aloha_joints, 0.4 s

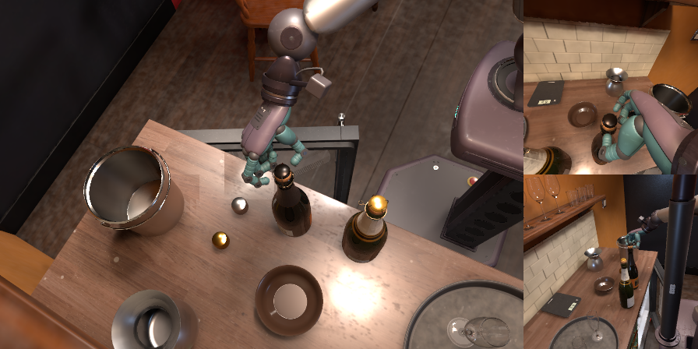R joints -8 29 37 90 29 41 -31, 399 424 1218, -42 24 -88, 50 87 0, 30, tips 16 16 107, 16 78 108, 6 44 77, -10 40 66, -21 39 59. Torso joints 807. Camera 229 628 1855, 29 -27 -92, -88 -46 -14
[-0.141, 0.503, 0.650, 1.574, 0.514, 0.724, -0.539, 0.31, 0.016, 0.016, 0.107, 0.016, 0.078, 0.108, 0.006, 0.044, 0.077, -0.010, 0.040, 0.066, -0.021, 0.039, 0.059, 0.807]

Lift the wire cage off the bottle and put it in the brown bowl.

[-0.026, 0.418, 0.748, 1.826, 0.837, 0.362, -0.451, 0.31, 0.016, 0.015, 0.107, 0.016, 0.078, 0.107, 0.007, 0.044, 0.075, -0.010, 0.040, 0.066, -0.021, 0.039, 0.059, 0.807]
